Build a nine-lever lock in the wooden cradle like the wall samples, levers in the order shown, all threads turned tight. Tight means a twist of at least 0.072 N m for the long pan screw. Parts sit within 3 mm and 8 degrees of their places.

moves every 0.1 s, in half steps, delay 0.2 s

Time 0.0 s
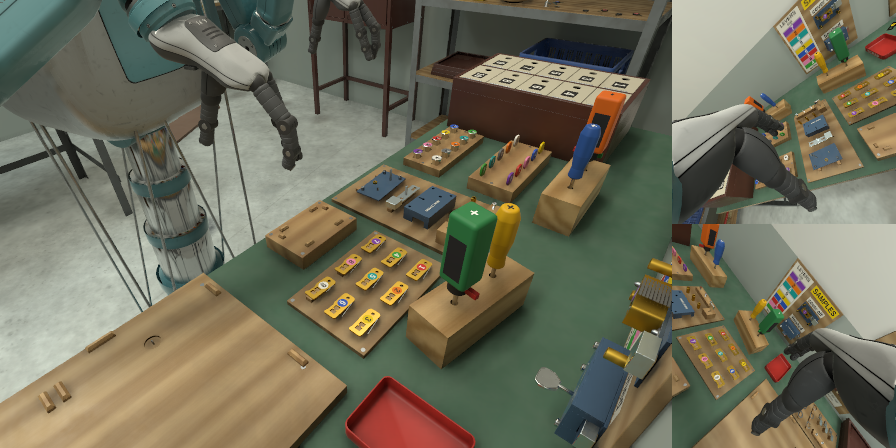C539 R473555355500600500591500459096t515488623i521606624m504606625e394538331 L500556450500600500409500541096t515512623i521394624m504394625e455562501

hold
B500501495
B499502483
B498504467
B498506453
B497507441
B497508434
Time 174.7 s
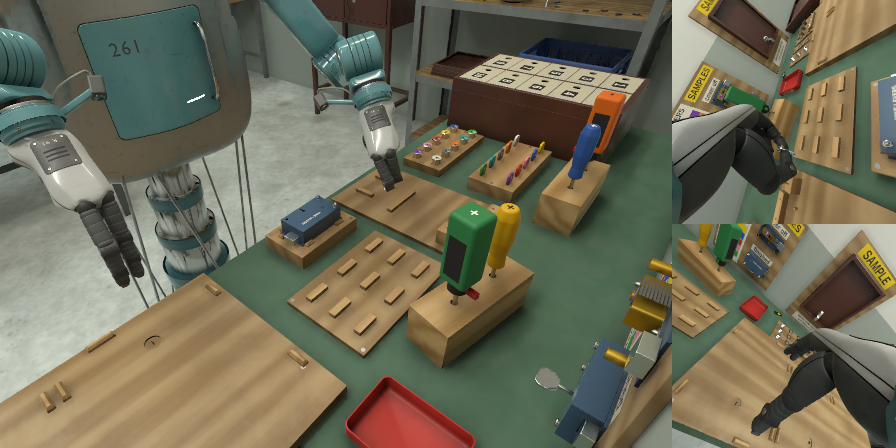C539 R431579340500600500566500425096t515488623i521606624m504606625e353570354 L517598398525597496487508599000t517462606i520448607m506456566e499574492

L393510497496500501500
L393516497496500501500
L395522499496500501500
L409530499
L431540499498502502500
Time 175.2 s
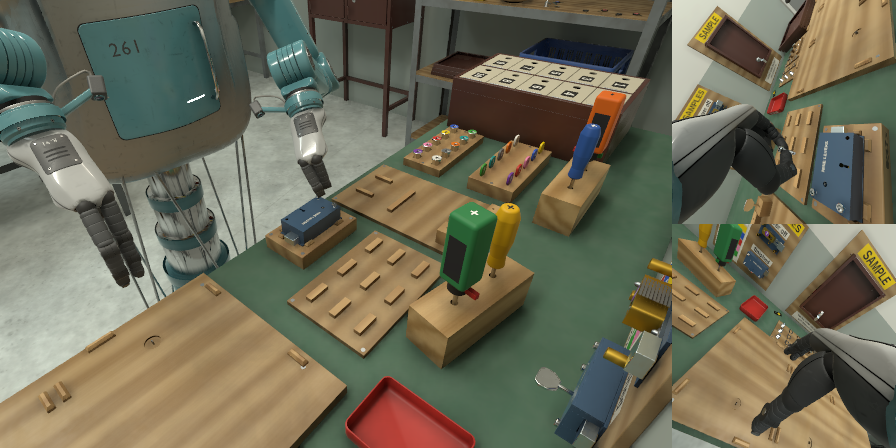C539 R431579340500600500566500425096t515488623i521606624m504606625e353570354 L488601398524597492487511599000t518462606i519448607m506455565e485583492

L458544500
L480538499
L494526499
L500512500
hold
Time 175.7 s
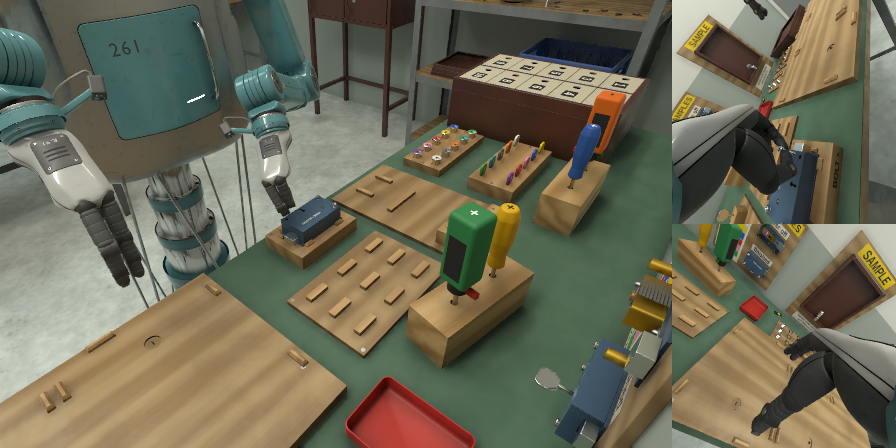C539 R431579340500600500566500425096t515488623i521606624m504606625e353570354 L475611397523597491488512599000t518462606i519448607m506455565e474587494

hold
hold
L502504502498500502500
L505510503497500506500
L505512503
L502510500
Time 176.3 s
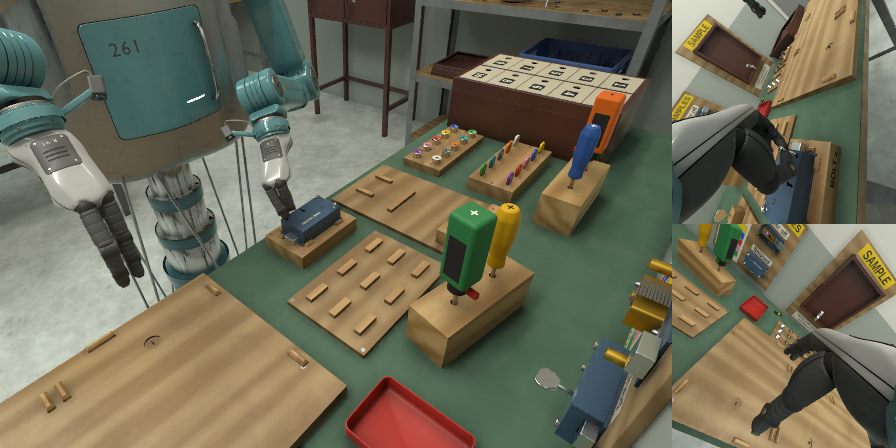C539 R431579340500600500566500425096t515488623i521606624m504606625e353570354 L475612398522597490488513598000t518462606i519448607m506455565e474586495

L500506500
hold
L500500500
hold
hold
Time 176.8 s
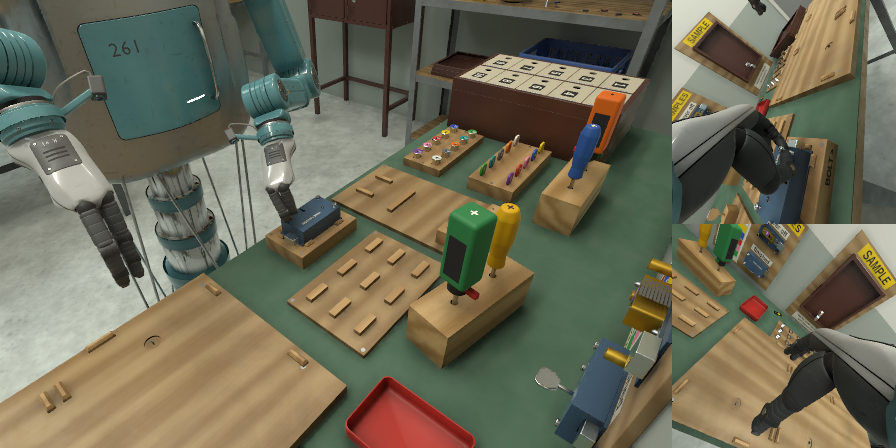C539 R431579340500600500566500425096t515488623i521606624m504606625e353570354 L475614398520597489488513598000t518462606i519448607m506455565e474586497

L500504500
L500508500t500498499
Lt500499500i500501500
Lt500501500i500499500
Lt500501500
Lt500502500i500498500
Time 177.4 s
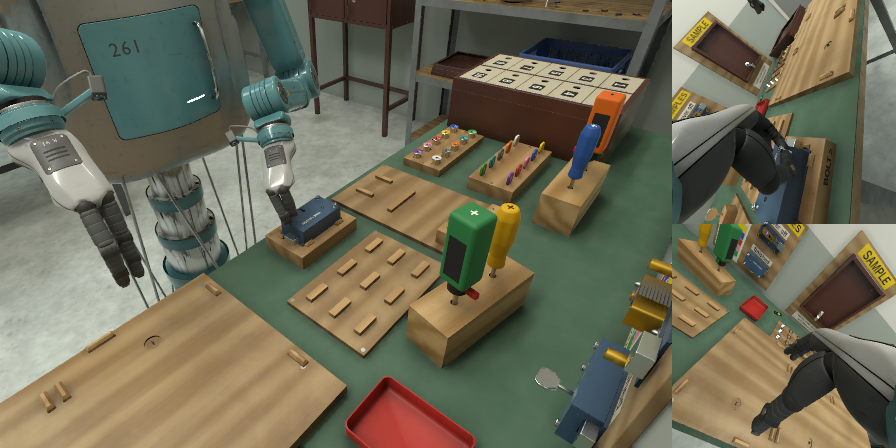C539 R431579340500600500566500425096t515488623i521606624m504606625e353570354 L475615398520597489488513598000t518463606i519447608m506455565e474586497

Lt500503500i499497500
Lt500505500i499493499m500500501
Lt500504500i499494500m500502504
Lt500501500m500501504
Lm500500506
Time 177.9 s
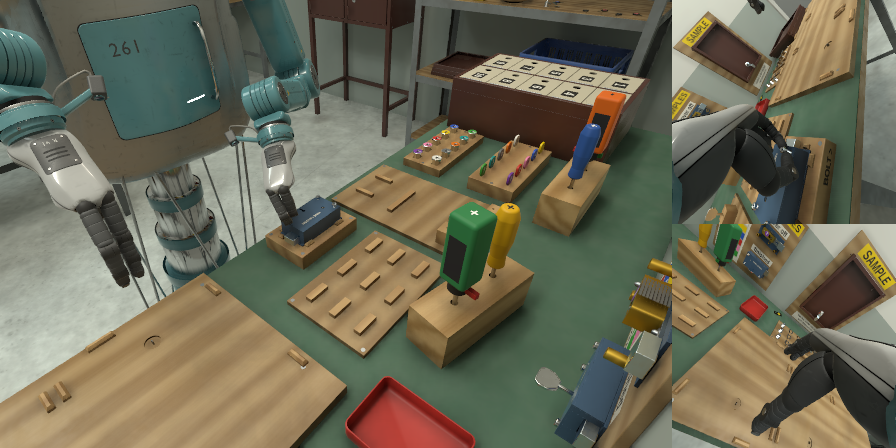C539 R431579340500600500566500425096t515488623i521606624m504606625e353570354 L475615398520597489488513598003t517467606i518442607m506455565e474586497

Lm500500506
hold
Lm500500502
Lm500500501
hold
hold
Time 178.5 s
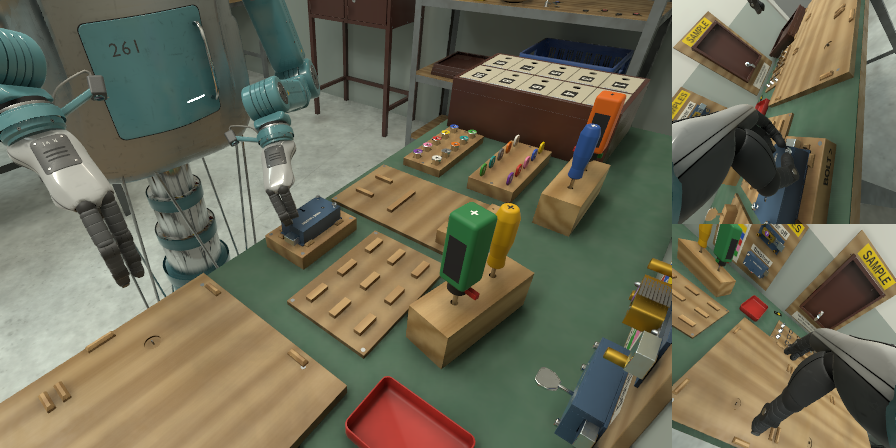C539 R431579340500600500566500425096t515488623i521606624m504606625e353570354 L475615398520597489488513598004t517467606i518439608m507457573e474586497

L500486500
L500470500
L500458500
L500454500
L500462500
L500474498
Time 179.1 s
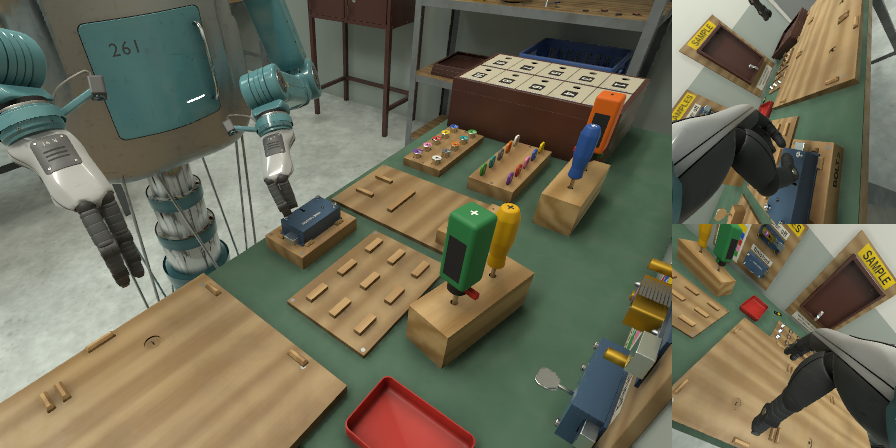C539 R431579340500600500566500425096t515488623i521606624m504606625e353570354 L475608398520597489488514598004t517467606i518439608m507457574e475586496

hold
L500496500
hold
hold
hold
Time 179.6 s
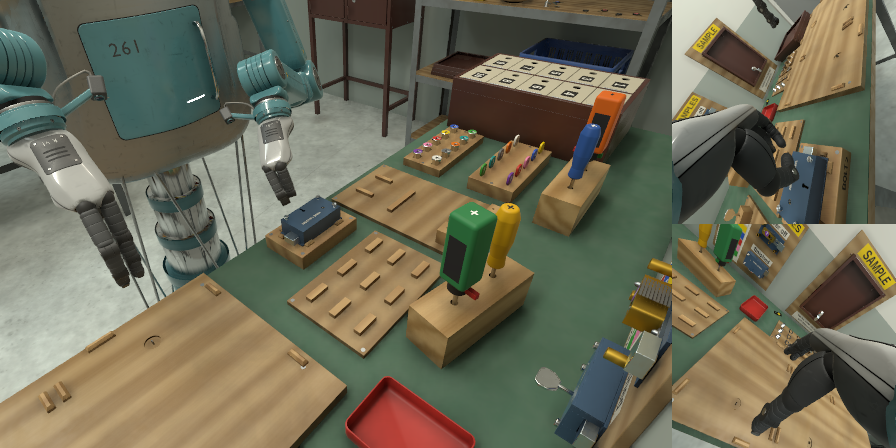C539 R431579340500600500566500425096t515488623i521606624m504606625e353570354 L475604398520597489488513598004t517467606i518439608m507457574e476586493

B500499503
B501495514
B503489528
B505483542
B506479554
B507475563
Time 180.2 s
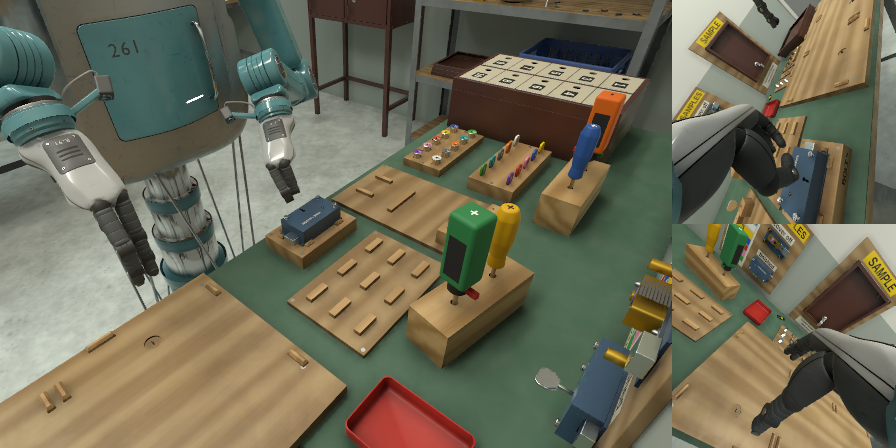C539 R436579340500600500571500429096t515488623i521606624m504606625e356570350 L477604400521597490482513597004t517467606i518439608m507457574e473586494

B508473569
B509472572
B509473572
B508474568
B507476561
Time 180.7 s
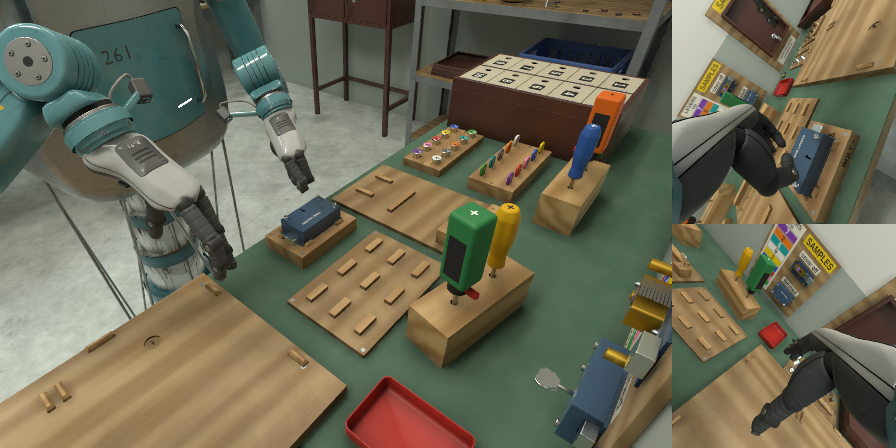C539 R457579339500600500586500449096t515488623i521606624m504606625e376570330 L481604408522597496458513590004t517467606i518439608m507457574e455586498

L498500500 B506480551
B504485540
B503491526
L500500502 B501496511
hold
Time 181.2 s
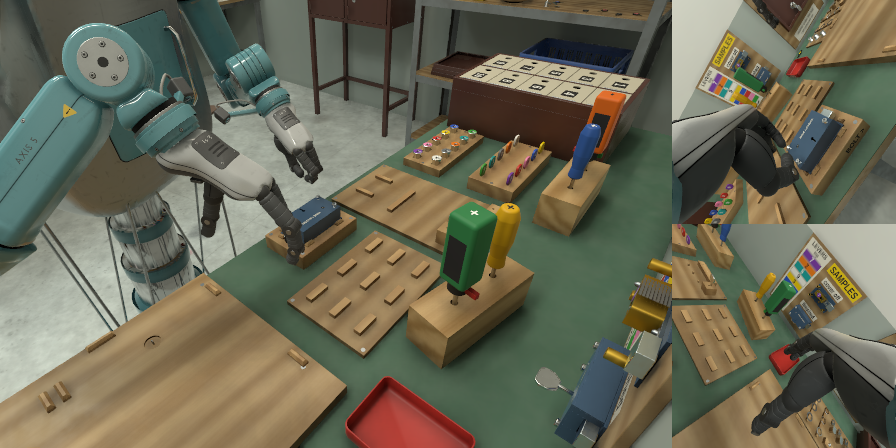C539 R473579343500600500594500467096t515488623i521606624m504606625e397570317 L483604414523597500441513580004t517467606i518439608m507457574e438586498

hold
hold
hold
R518496499500502500500t500502501i500498501m500498500 L519496503498508502500
R538492501500508500500t500507501i500493501m500492500 L536492509499516504500
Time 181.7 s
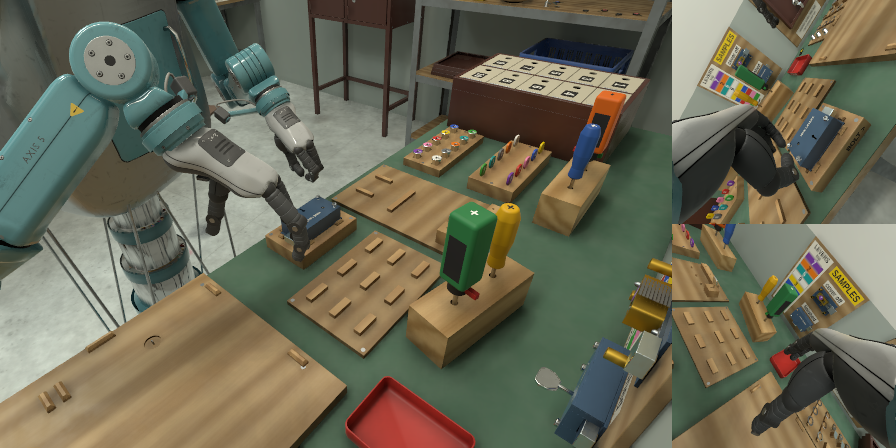C539 R473579343500600500595500468096t515488623i521606624m504606625e399570316 L483604415523597501441513579004t517467606i518439608m507457574e436586498

R567486503500514500500t500511501i500489501m500488500 L553494515497526505500
R587482504500520500500t500512501i500487500m500488500 L557498516495532507500
R598478505500526500500t500512500i500489500m500488500 L555498515493534509500
R602476504500530500500t500505500i500499500m500498500 L552498513493534509500
R602476504498534498500t500510500i500495500m500497500 L550498513493534509500
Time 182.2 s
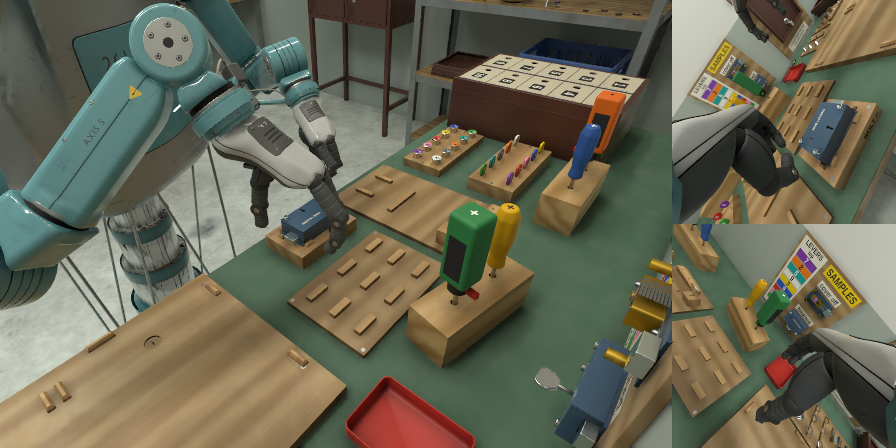C539 R488576343500600501590501457078t515500625i521592625m504594625e412568321 L494603417518598494457513589004t517467606i518439608m507457574e447581504

R602478504498536498500t500502500i500498500m500498500 L548500513493534509500
R604478504500534498500t500504500i500496500m500495500e583440545 L548502513493534509500
R604478504500532498500i500497500m500495500e579420531 L550504513493534507500
R601478502500530498500t500511500i500493500m500497500e573412534 L554506513493534507500
R597478501500528498500t500501500i500499500m500498500e566416551 L554510513495532507500
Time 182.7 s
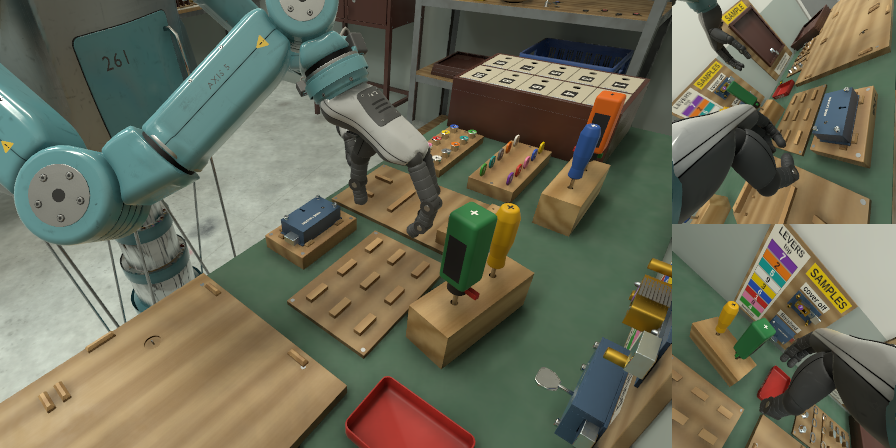C539 R515570344499600500573501432064t515508625i521587626m504587625e436557334 L507603420507599485485516598004t517467606i518439608m507457574e461571510

R583482503500522498500t500507500i500495500m500496500 L542512510497524505500
R565488503500514498500t500495500i500502500m500499500 L523514505496514503500
R538498501 L508510503498506502500
R518508499499502496500 L502504500
R506512497m500501500
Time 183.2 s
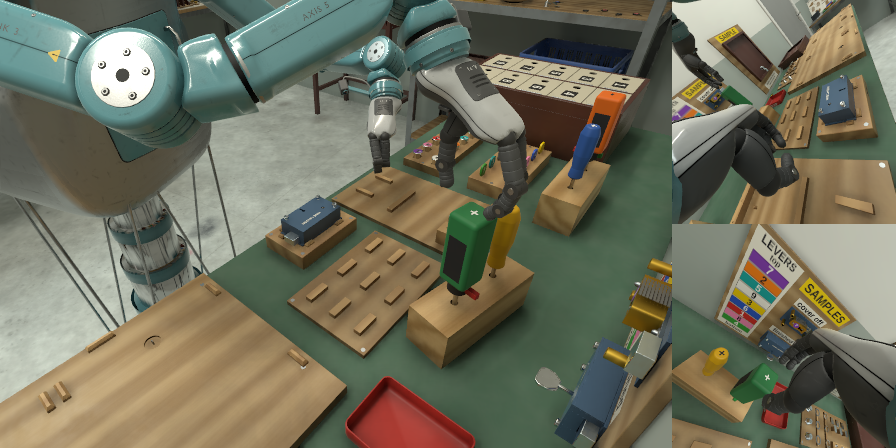C539 R537565345499600500559501419055t515513625i521583626m504583625e452536347 L517606423499598480505520598004t517467606i518439608m507457574e470566504

hold
hold
hold
R500518500
R500538500
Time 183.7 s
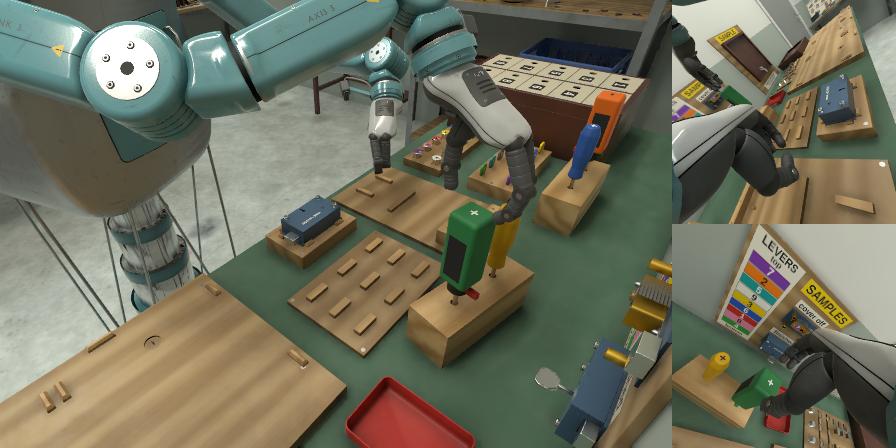C539 R538567345500600500559500419060t515509625i521584626m504584625e453535348 L517606423498598480505520598004t517467606i518439608m507457574e470566504

R500548502
R500546502
R500538500
R500532500
R500518500
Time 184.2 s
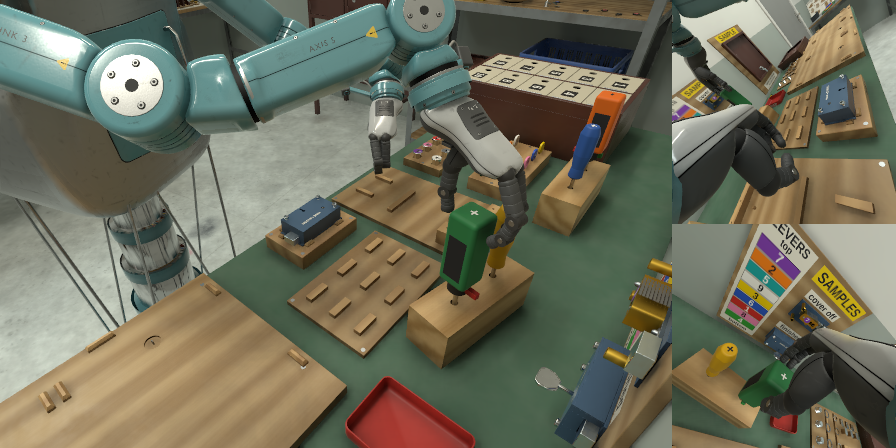C539 R538577345500600500559500419060t515509625i521584626m504584625e452539349 L517606423499598480505520598004t517467606i518439608m507457574e470566504

hold
hold
Rt500502500i500498500m500497500
Rt500504500i500495500m500495500
Rm500495500
Rt500504500i500495500m500495500
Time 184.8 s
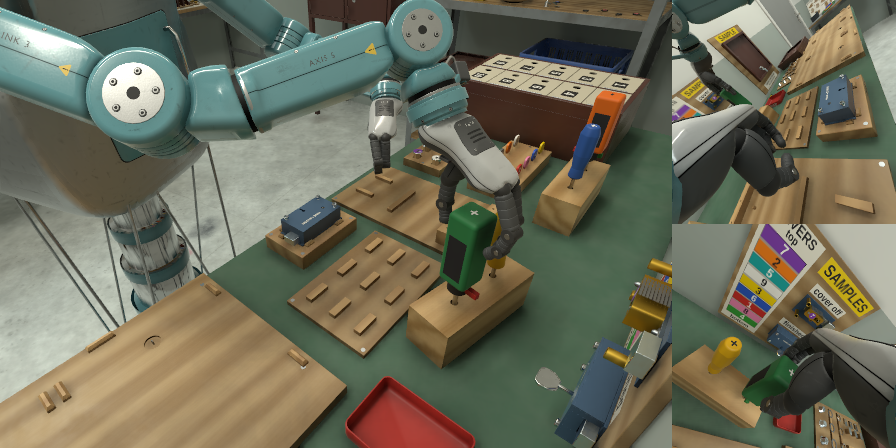C539 R538580345500600500559500419059t515510625i521583626m504583625e452541350 L517606423499598480505520598004t517467606i518439608m507457574e470566504

Rt500504500i500495500m500495500
Rt500504500i500495500m500495500
Rt500504500i500495500m500495500
Rt500504500i500494500m500495500
Rt500505500i500494500m500495500
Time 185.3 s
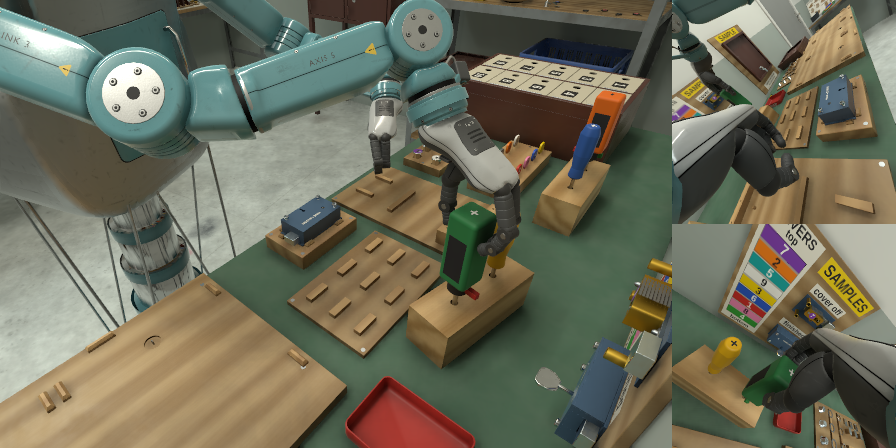C539 R538580345500600500559500419045t515516625i521575626m504575625e451541350 L517606423499598480505520598004t517467606i518439608m507457574e470566504

Rt500501500i500494500m500499500
Rt500507499i500496499m500498499
Rt501521496i500488497m500494498
Rt503533490i499481494m500490497
Rt503536488i499478493m500488496
Rt503536488i499476492m500486496
hold
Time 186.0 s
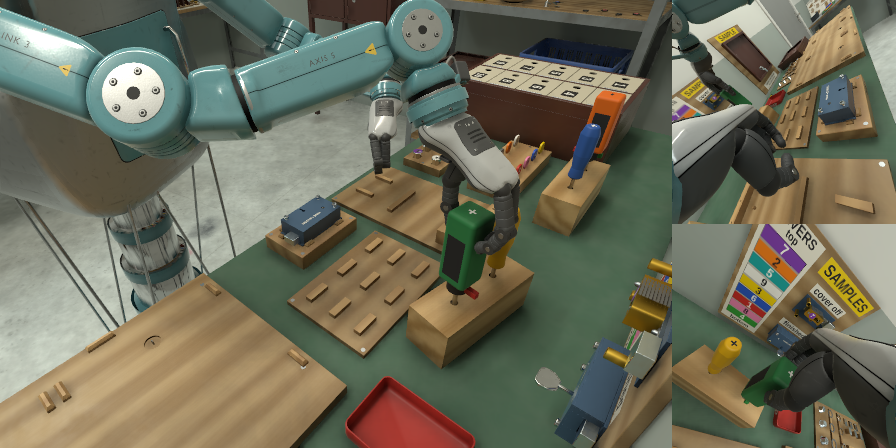C539 R538580345500600500559500419037t515519625i521570626m504571625e451541350 L517606423499598480505520598004t517467606i518439608m507457574e470566504

hold
hold
R500480500
R500458500
R500440500
R500432500
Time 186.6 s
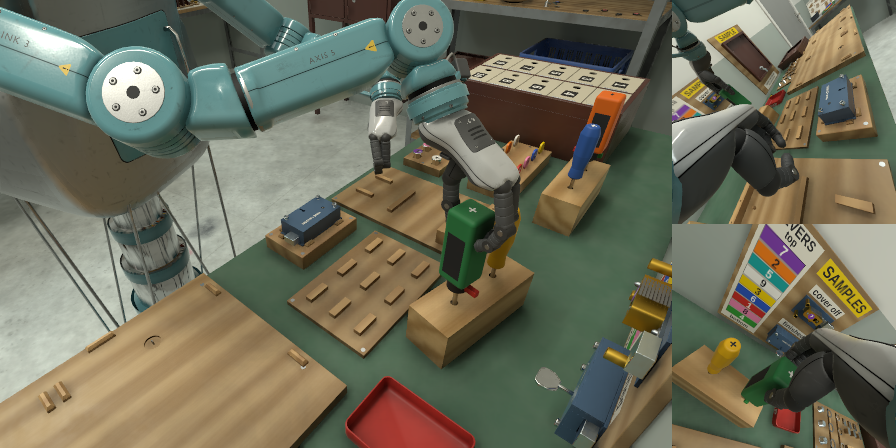C539 R538578345500600500559500419036t515520625i521570626m504571626e452541349 L517606423498598480505520598004t517467606i518439608m507457574e470567504

R500430500
R495434505500498500500
R475448522500492500500
R453460539500482500500e486522470
R433474554500474502500e474534455
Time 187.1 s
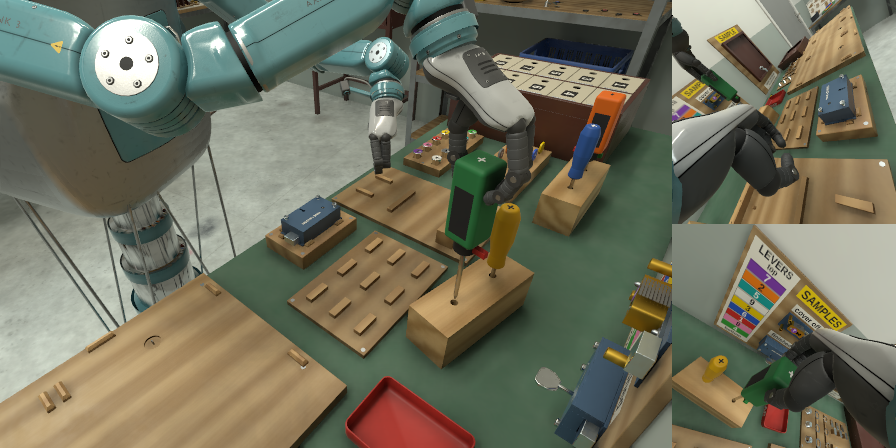C539 R537561345501600500560500420036t515520625i521570626m504571626e454534348 L517606423498598480505520598004t517467606i518439608m507457574e470566504

R424484561500466502500e474524445
R422492563500462502500e473510439
R426496561500462502500e476494441
R431496556500462502500e479492452
R435498554500462502500e481502464
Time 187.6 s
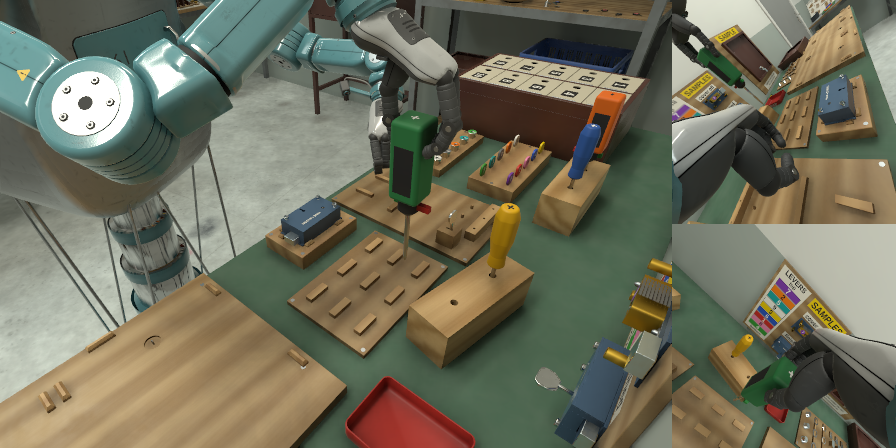C539 R519556360501600500579499439036t515520625i521570625m504571626e448540337 L517606423498598480505520598004t517467606i518439608m507457574e470567504

R437500553500462502500e483498468
R437500553500462502500e485484466
R437498553502462502500e489472465
R435500554502462502500e490472469
R433502554500462502500e493486481
